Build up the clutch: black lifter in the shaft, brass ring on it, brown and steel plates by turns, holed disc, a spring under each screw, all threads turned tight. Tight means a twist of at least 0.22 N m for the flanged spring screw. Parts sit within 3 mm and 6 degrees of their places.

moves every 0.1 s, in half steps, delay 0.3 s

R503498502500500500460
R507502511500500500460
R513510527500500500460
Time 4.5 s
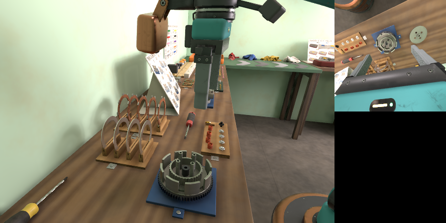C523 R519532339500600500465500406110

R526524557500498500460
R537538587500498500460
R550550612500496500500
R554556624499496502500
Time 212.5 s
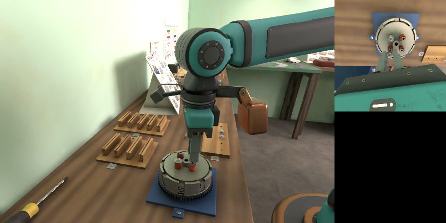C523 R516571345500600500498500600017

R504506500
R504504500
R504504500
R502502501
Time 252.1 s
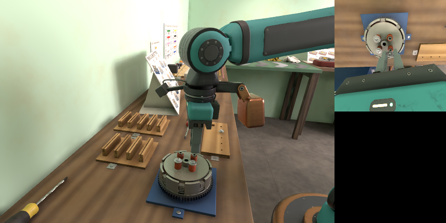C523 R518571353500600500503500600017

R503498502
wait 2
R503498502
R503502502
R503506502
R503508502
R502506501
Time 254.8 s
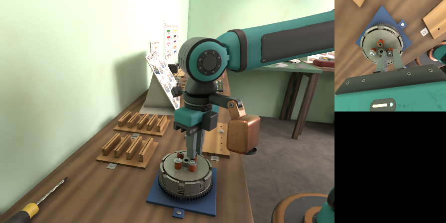C523 R518575354500600500577500564016

R503498502500636500500
R502498504500638500500
R502498504502636501500
R502498504502636501500
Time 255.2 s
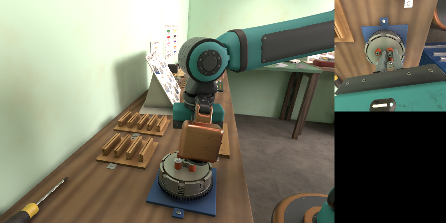C523 R518575354500600500599500486016

R503498502502636501500
R503498502500638500500
R503498502500638500500
R503498502500638500500
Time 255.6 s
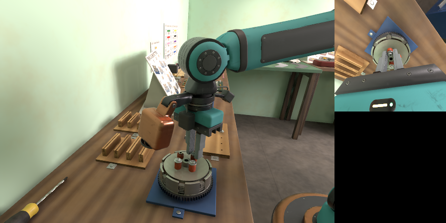C523 R518575354500600500556500417016

R503498502500636500500
R503498502500636500500
R503498502500636500500
R503498502501638498500
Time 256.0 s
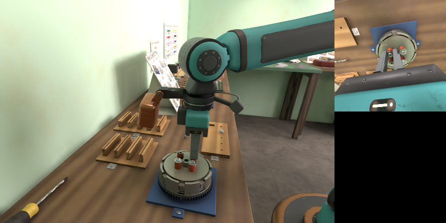C523 R518575354500600500476500403016

R503498502501638498500
R503498502500638500500
R503498502500636500500
R503498502500636500500
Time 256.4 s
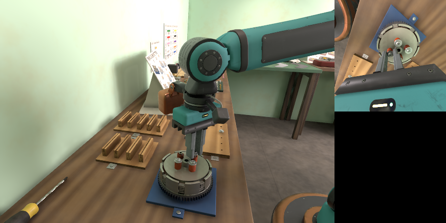C523 R518575354500600500412500452016

R503498502500636500500
R503498502500638500500
R503498502500630500500
R503498502500592500500
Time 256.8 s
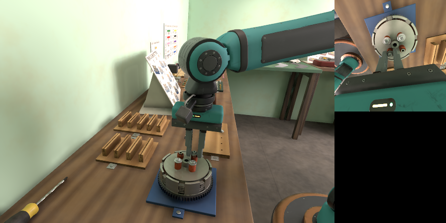C523 R518575354500600500405500533016

hold
hold
hold
hold
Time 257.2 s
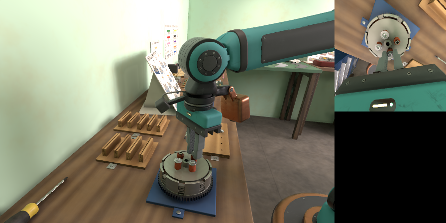C523 R518575354500600500454500589016

hold
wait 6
R503498502500454500510
R503498502500408500506
R502498501500372500500
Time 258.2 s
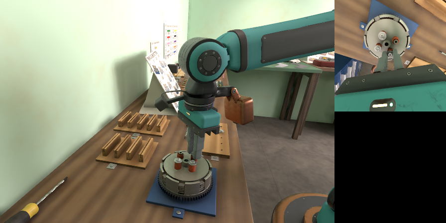C523 R518575354500600500460500592016

R502498501500364500500
R502496501500362500500
R503496502500362500500
R502496501499362502500
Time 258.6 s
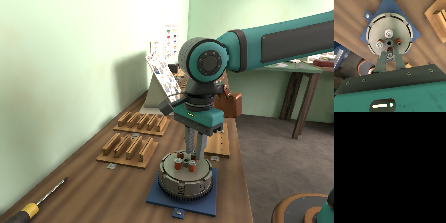C523 R518575354500600500425500567022

R502498501499364502500
R502498501499364502500
R504496500502364501500
R504496500502364501500
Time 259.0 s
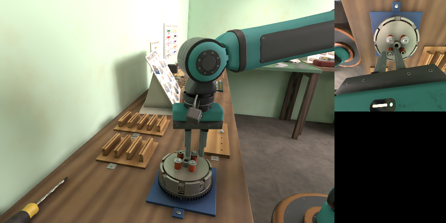C523 R518575354501600500401501489022

R504496500499364502500
R502498501497364501500
R501498503498362499500
R502498501500362500500
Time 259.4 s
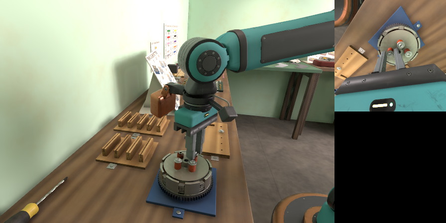C523 R518575354500600501441501419022

R502496501500364500500
R503496502499364502500
R503496502500364500500
R503498502500364500500
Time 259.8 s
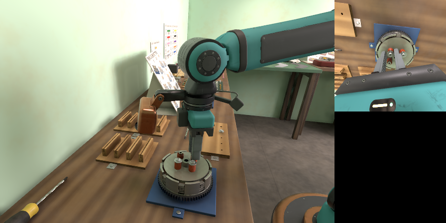C523 R518575354501600500521500402022

R502496501498364499500
R502496501498364499500
R502496501498364499500
R502498501500362500500
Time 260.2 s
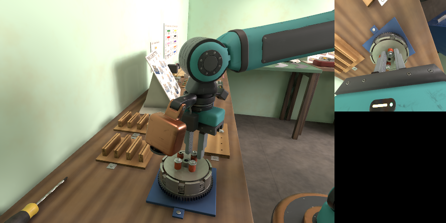C523 R518575354500600501586501449022

R502498501500362500500
R502498501500364500500
R503496499500364500500
R503496499500364500500
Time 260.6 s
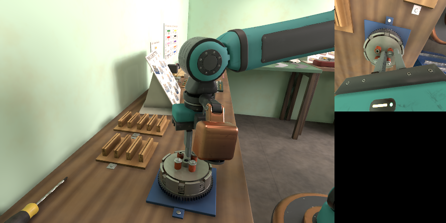C523 R518575354500600500595500530022

R503496502501370498500
R503498502501410498500
R502498501500454500500
hold
